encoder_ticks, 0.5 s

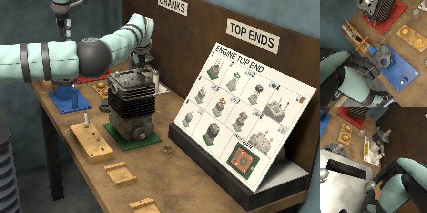R joints 91 39 -72 69 115 -64 4, 621 -36 992, 0 -2 -100, 52 85 -1, 4, tips 14 27 89, 15 50 91, 6 37 59. L joints 120 74 -104 112 -107 104 -67, 456 229 1047, -1 -42 -91, 0 -91 42, 32, tips 13 -16 105, 20 -61 105, 5 -62 105. Torso joints 238. Base. Camera 95 -1165 1477, 42 79 -44, 89 -46 2
3088,2497,1227,2830,3358,1325,2093,4,14,27,89,15,50,91,6,37,59,3409,2886,868,3322,836,3233,1286,32,13,-16,105,20,-61,105,5,-62,105,238,0,0,2048

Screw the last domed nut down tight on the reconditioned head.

3262,2458,974,2966,3072,1180,3215,0,16,36,86,16,40,88,6,37,55,3407,2884,867,3319,836,3232,1285,33,12,-16,105,20,-61,106,5,-62,105,238,0,0,2048
